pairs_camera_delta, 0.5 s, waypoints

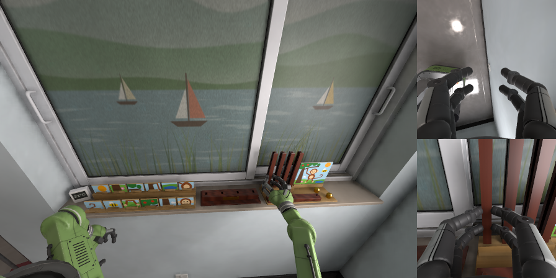R 308 204 700, -4 -46 89, 100 -2 4, 12, tips 18 -13 146, 18 15 146, -18 15 146, -18 -13 146. L -425 451 565, 1 80 60, 8 -60 80, 50, tips 18 33 146, 18 -33 147, -18 -33 147, -18 33 147. Base. Camera 1496, 0 -89 -45

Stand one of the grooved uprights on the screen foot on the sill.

R: position x=-7 y=-37 z=-20 grip=-12 thumb thumb_x=+0 thumb_y=+21 thumb_z=-11 index index_x=+0 index_y=-30 index_z=-16 middle middle_x=+0 middle_y=-30 middle_z=-16 ring ring_x=+0 ring_y=+29 ring_z=-16 | L: position x=+0 y=+0 z=+0 rotation rx=+0.1 ry=+0.0 rz=+0.0 grip=+1 thumb thumb_x=+0 thumb_y=-1 thumb_z=+0 index index_x=+0 index_y=+0 index_z=+0 middle middle_x=+0 middle_y=+0 middle_z=+0 ring ring_x=+0 ring_y=+0 ring_z=+0 | base forward=+0 left=+0 turn_left=+0.0
